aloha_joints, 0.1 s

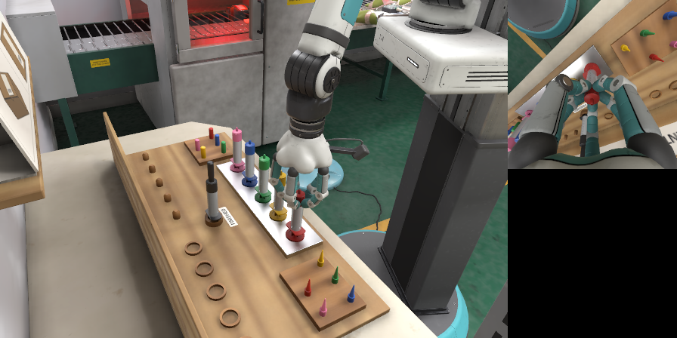R joints -41 40 114 0 26 19, 418 309 125, 1 0 -100, 93 37 1, 16, tips 0 -16 145, 14 -5 144, 9 12 144, -9 13 144, -16 -4 144. Torso joints 789. Base. Camera 554 879 588, -7 -82 -56, -100 8 1
[-0.710, 0.701, 1.982, 0.000, 0.451, 0.334, 0.10, 0.000, -0.016, 0.145, 0.014, -0.005, 0.144, 0.009, 0.012, 0.144, -0.009, 0.013, 0.144, -0.016, -0.004, 0.144, 0.789, 0.000, 0.000, 0.000]

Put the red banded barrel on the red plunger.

[-0.710, 0.717, 1.982, 0.003, 0.445, 0.330, 0.01, 0.000, -0.011, 0.142, 0.006, -0.002, 0.140, 0.004, 0.005, 0.140, -0.004, 0.006, 0.140, -0.008, -0.002, 0.140, 0.788, 0.000, 0.000, 0.000]
